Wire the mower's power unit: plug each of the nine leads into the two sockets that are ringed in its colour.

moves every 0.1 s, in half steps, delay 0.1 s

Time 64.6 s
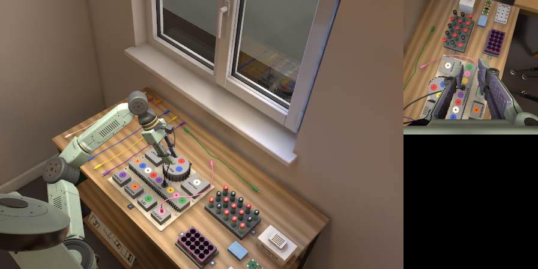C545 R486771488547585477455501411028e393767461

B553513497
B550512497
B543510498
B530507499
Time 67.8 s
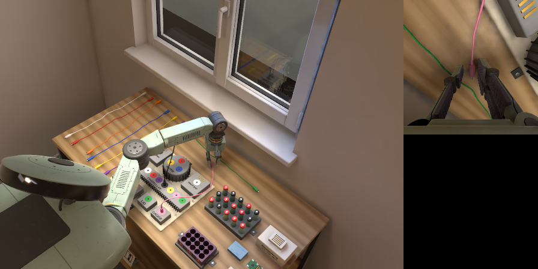C545 R529836539500600500401500488028e451779494

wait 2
R498510498500500500494
R496520496
R496526496
R498522498
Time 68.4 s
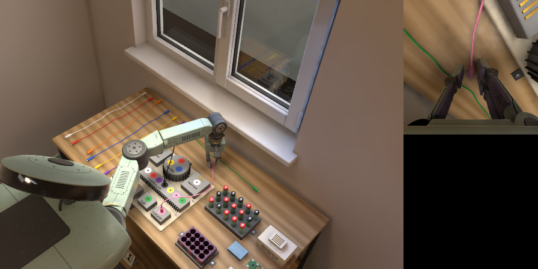C545 R528838539500600500401500488023e450780494

R498516500
R498510500
hold
R500502500
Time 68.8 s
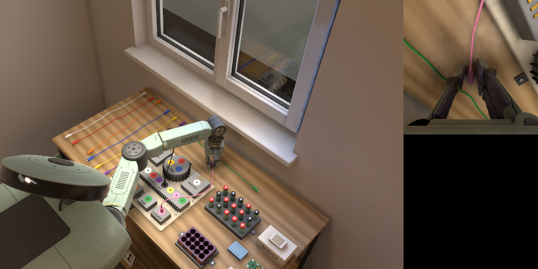C545 R528841538500600500401500488022e449782494

hold
hold
R500500500500500500488
hold
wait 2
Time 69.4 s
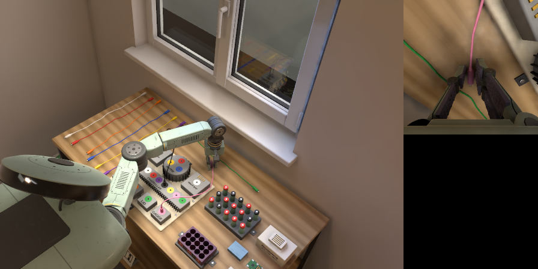C545 R528842538500600500401500488017e449782494

hold
hold
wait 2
R500468496500498500500
R501434490
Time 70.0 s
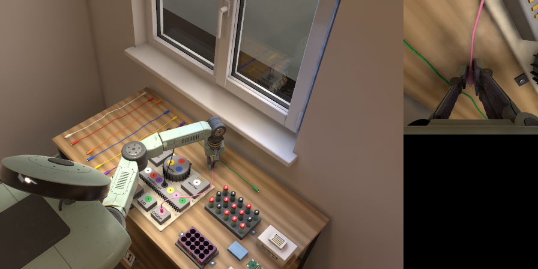C545 R528840538500600500401500488012e449781494

R499404488498494500500
R497394488494490500500
R495388490492488497500
R493384491490486497500
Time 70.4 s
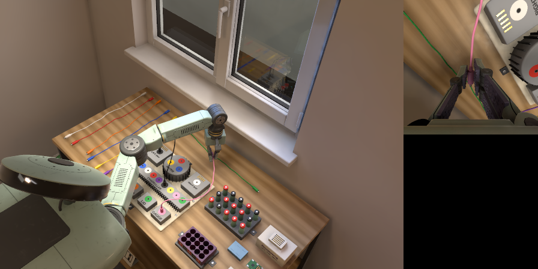C545 R528820536501600497402500483012e449773494

R493386491490484499500
R495386492492484499500
R495384492492484497500
R491388491490484497500
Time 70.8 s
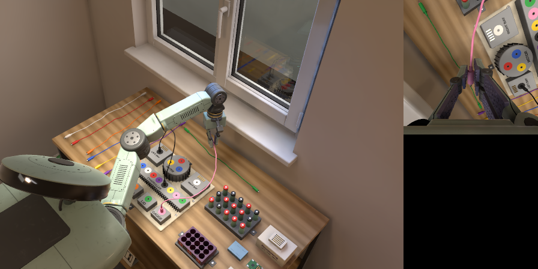C545 R526795534503600491404500472012e452761491

R479392480486476495500
R468406466482464493500
R449438450477452488500
R436468437473446484500
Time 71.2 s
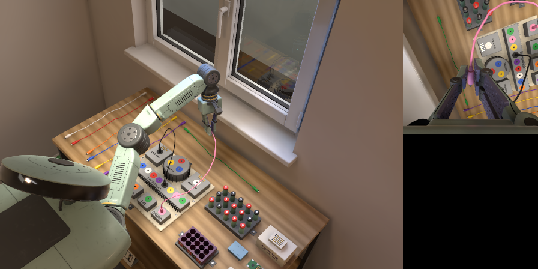C545 R521774528511598482413501451012e452751488

R425488428473442480500
R423496424476440476500
R423500422476440472500
R423502422478440470500
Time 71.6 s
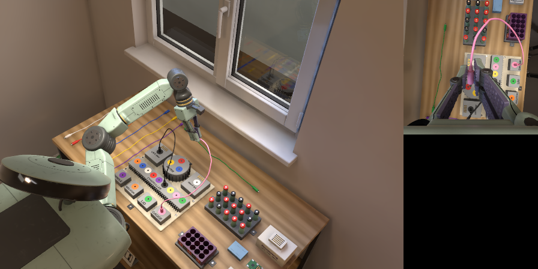C545 R506771513535590476441501419012e420757489

R425508423482440469500e329560430
R427518425486442469500
R437546433490446469500
R448576444494450472500
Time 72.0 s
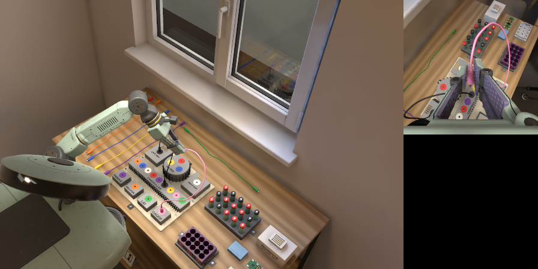C545 R490774497563577489482501402012e384769475

R465598459498460476500
R478610474499470482500
R487612483499476486500
R491614487501480488500
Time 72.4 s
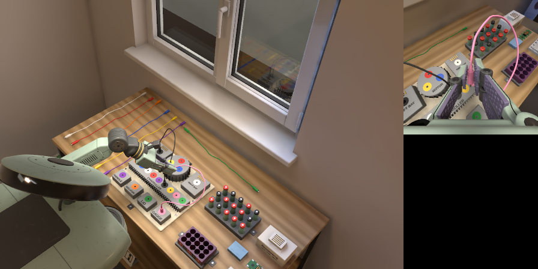C545 R483798490576565509512500401012e362796449

R501614490501486492500
R512608497500492496500
R536584505
R555554510
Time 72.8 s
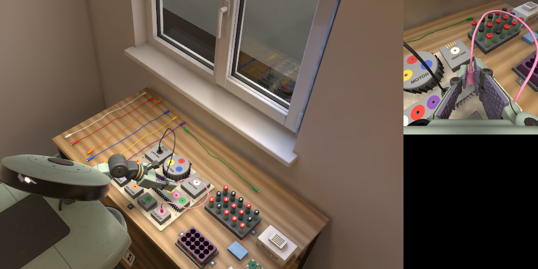C545 R484818489578561515519500402012e361810440

R555528510
R539510509
R520502505
R508498501
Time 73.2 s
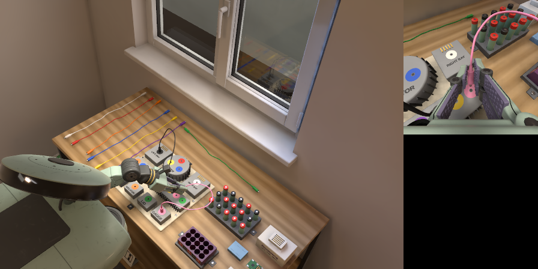C545 R495824491578561515519500402012e366812449

hold
hold
hold
hold
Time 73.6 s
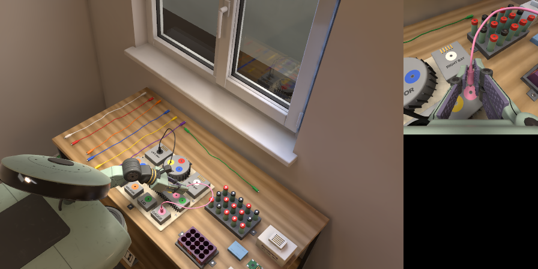C545 R495824490577561515519500402012e367812450

hold
hold
R494510500
R490518497
R490516497
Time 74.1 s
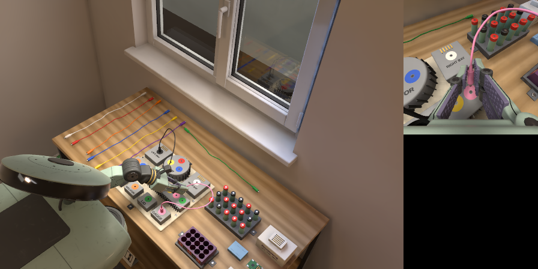C545 R495824490577561515519500402012e366812449

R494510498
R494506500
R492504499500500502497
R492502499
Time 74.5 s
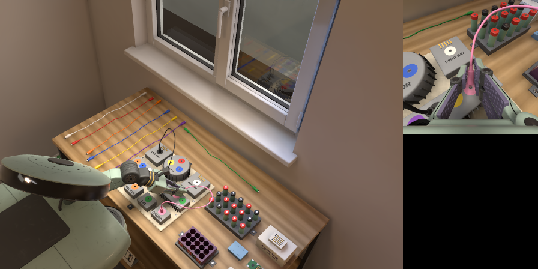C545 R493827490578561515519500402012e365814446

R488500499
R486500499
R484500499
R484502499
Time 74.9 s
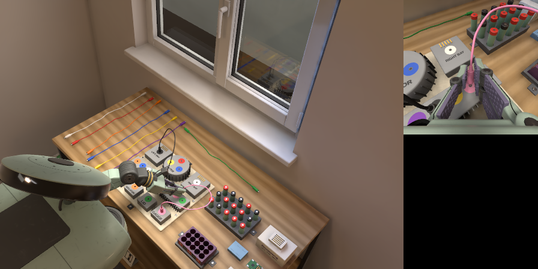C545 R492826489578561515519500402012e364814444

R484502499
R484504499
R486506499
R490506499
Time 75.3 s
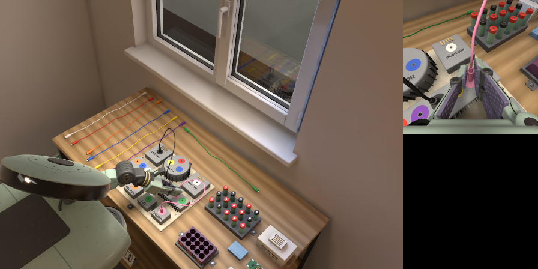C545 R489826489578561515519500402012e363814442

hold
hold
hold
hold
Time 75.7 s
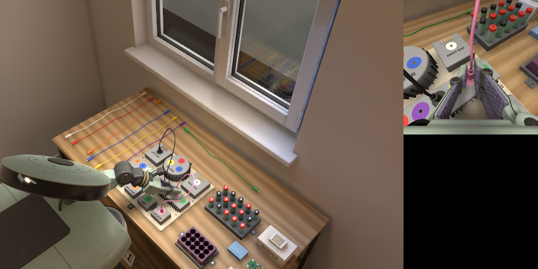C545 R488826489578561515519500402012e362814441

hold
hold
hold
hold
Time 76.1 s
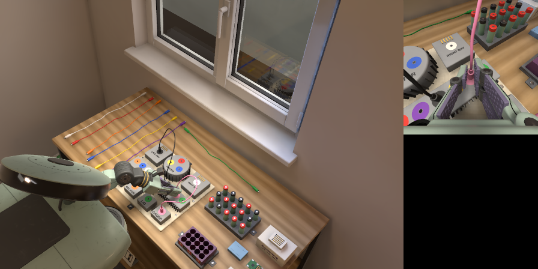C545 R488826489578561515519500402012e362814441

hold
R498504502498500502494
R498504502498500502494
R500504500500500502494
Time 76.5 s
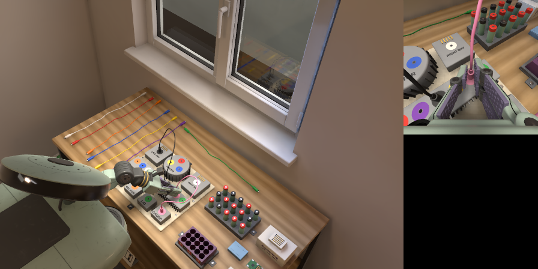C545 R488826489578561515519500402012e362814441

hold
R500506500
R500508500
R500510502
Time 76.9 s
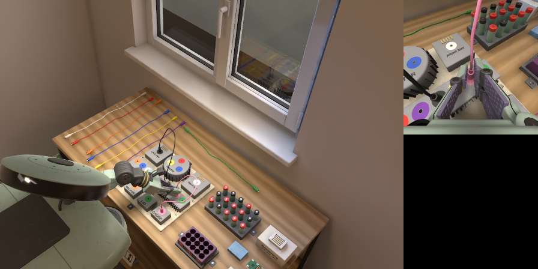C545 R488826489578561515519500402011e362814441

R500514502
R500516500
R500520500
R500522502
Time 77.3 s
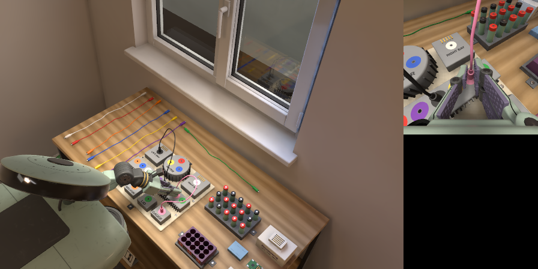C545 R488827489578560516519501402011e362814440

hold
hold
R500510500
R500504500
R500502500
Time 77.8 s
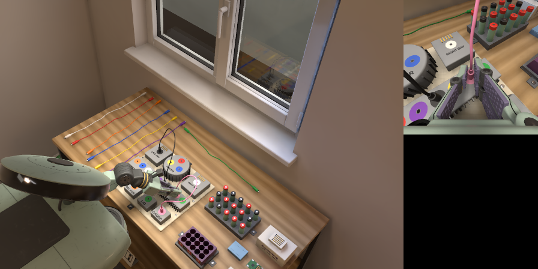C545 R488828489578560515519500402011e362815440

hold
hold
R500500500500500500511
hold
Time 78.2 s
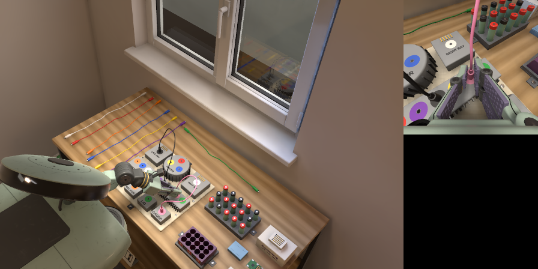C545 R488828489578561515519500402011e363814441

hold
hold
hold
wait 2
Re504508500
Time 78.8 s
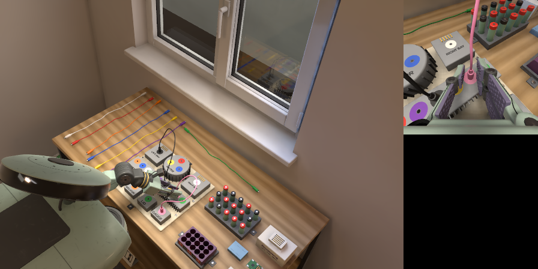C545 R488827489578561515519500402023e362814441

Re512528499
Re518542497
R500500500500500500505e520546495
R488484499e509526491
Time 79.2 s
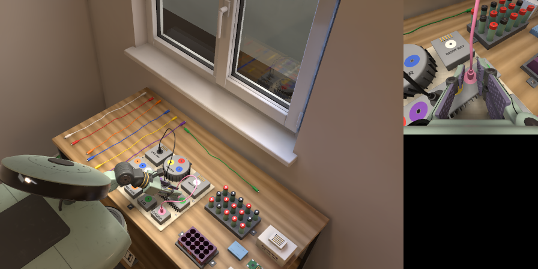C545 R488827489578561515519500402023e366822440

R468460494500498500500
R458430493500494502500
R464408493500490504500
R480394495498486506500
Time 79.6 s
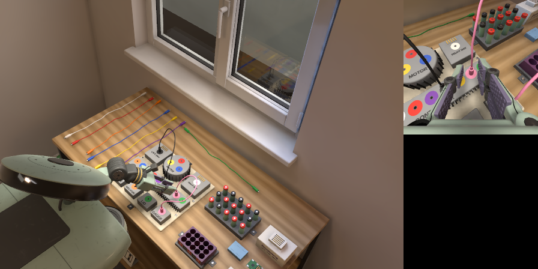C545 R480814488576562519523500403028e362815439

R498388498497482508500
R512384501497478510500
R520382503495476508500
R530386506495472510500
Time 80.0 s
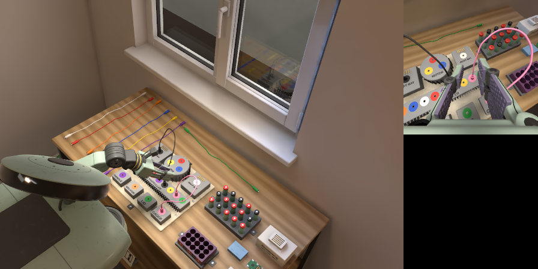C545 R481792488569567527536501407028e361796447

R545400511493466512500
R571422515491456515500e586320564
R595452519487448517500e623328569
R609476524485446515500e659370581
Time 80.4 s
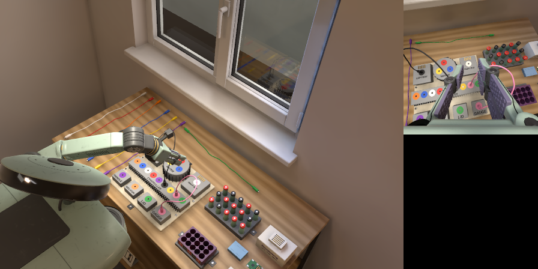C545 R493773490551576540561500421028e372760461

R608490526485446513500e678430591
R606498528483446513500e690478590
R608502528481444513500e697504576
R610510526481444511500e685500543
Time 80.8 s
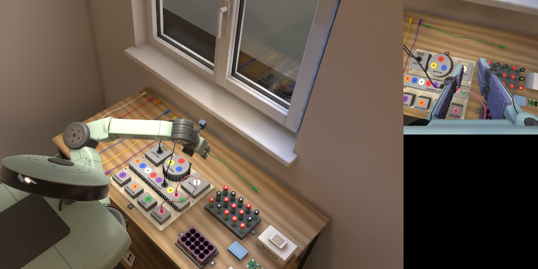C545 R516771496525586544587499451028e409742479

R610520526479444509500e669490514
R602538525478444504500e650500501
R590560524480446503500
R579580524480450501500
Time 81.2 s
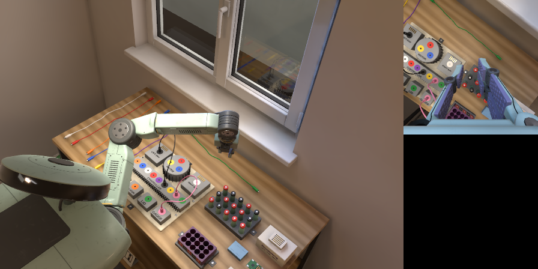C545 R541778502501594533600500496028e453742484

R571592521482454499500
R565598519482456497500e576546497
R563600519482456495500
R561600518484456493500
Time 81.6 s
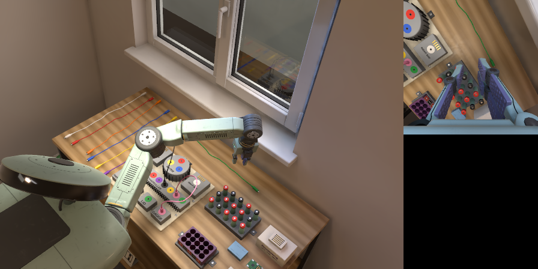C545 R555797506493598518595501531028e471752483

R561600518485458491500
R561600516485458489500
R559604516485458489500
R551602514489464491500
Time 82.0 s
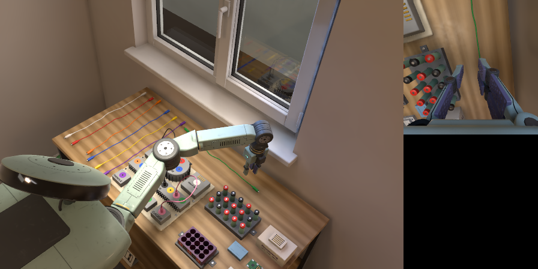C545 R567814508495600506583500556028e481762481

R537596511493474491500
R524582508494482494500
R512564507
R506540502500498498500
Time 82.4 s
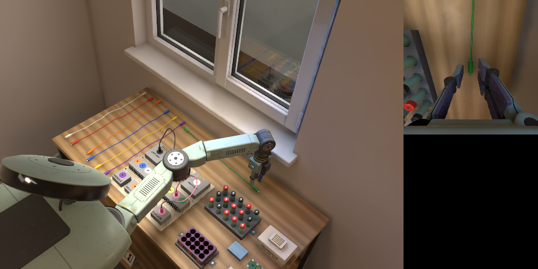C545 R574832510499600500572501570028e490773479

R500518500
R498506500
hold
hold
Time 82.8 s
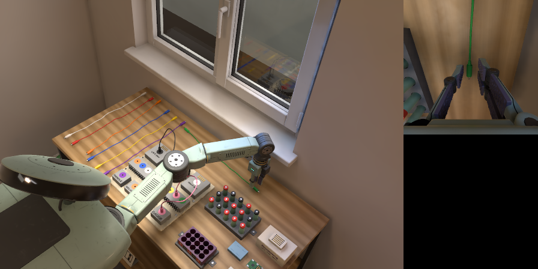C545 R574835510500600500571500570028e490776479

hold
R498510500500504500494
R496522500500506500500
R496526500500506500500
R496522500
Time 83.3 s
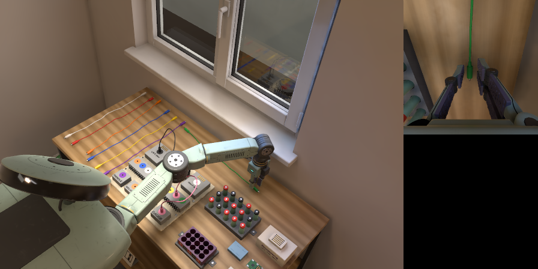C545 R574838510500600500573500568022e489777479

R498516500
R500512500
hold
hold
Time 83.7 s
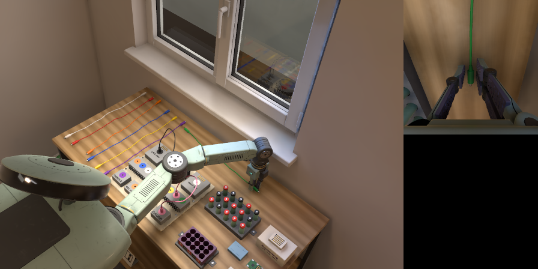C545 R574842510500600500574500567022e488779480

hold
R500500500500500500488
hold
hold
hold
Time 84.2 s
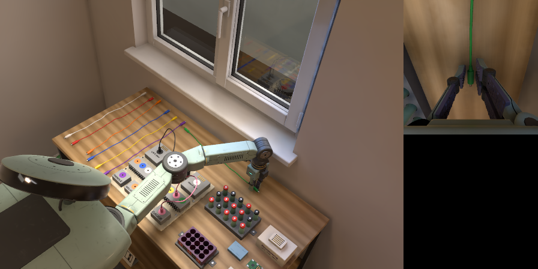C545 R574842510500600500574500567016e489779480

hold
hold
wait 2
R496472504
R490446503500502500500
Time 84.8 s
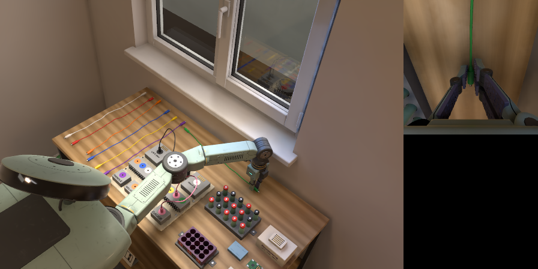C545 R574841510500600500574500567012e489779480

R476426496504504502500
R467420486506508506500
R467414486507512509500
R471414486509514509500
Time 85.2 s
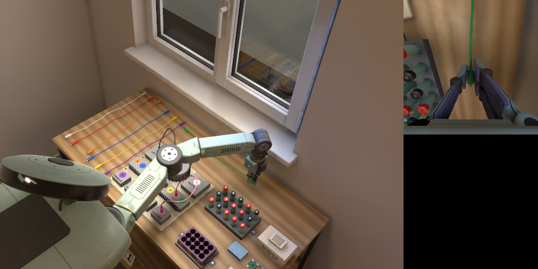C545 R568826509498600504577500564012e484771482

R477424490509514509500
R482438495509510509500
R492466499
R498490500502502502500
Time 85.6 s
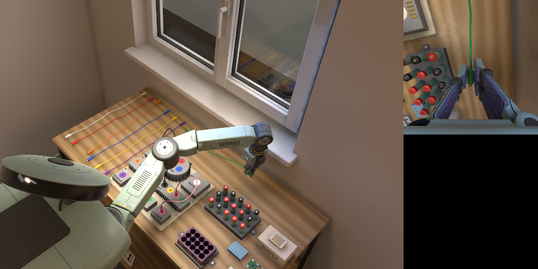C545 R564810507493599511582499557012e481761482

hold
R500500500
hold
B498500500
B491503500
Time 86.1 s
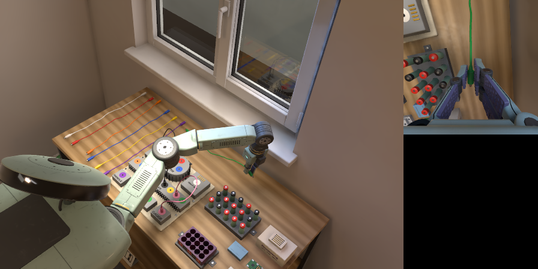C545 R564810507492599511582500557012e481760481

B477508499
B463514499
B453517499
B452518499
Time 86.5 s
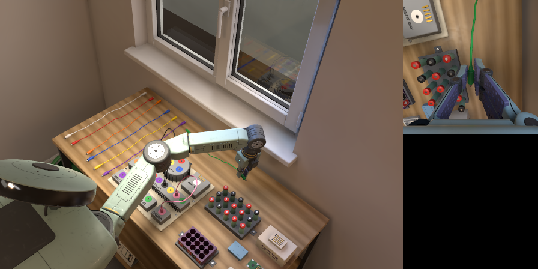C545 R553810502492599511582500557012e473760477

B458515498
B471511499
B488505499
hold
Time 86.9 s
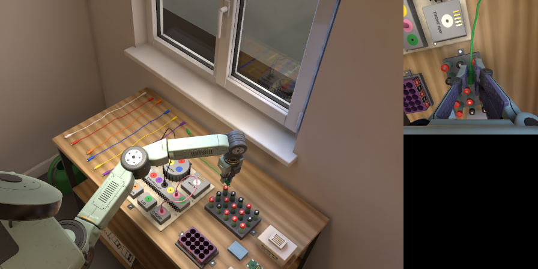C545 R538809493493599512583499556012e456760468

hold
hold
hold
hold
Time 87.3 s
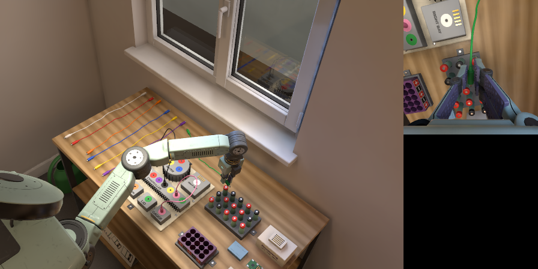C545 R539810494492599512583500556012e456760468

hold
R484472493508508505500
R467442486515518509500
R453418481523526512500
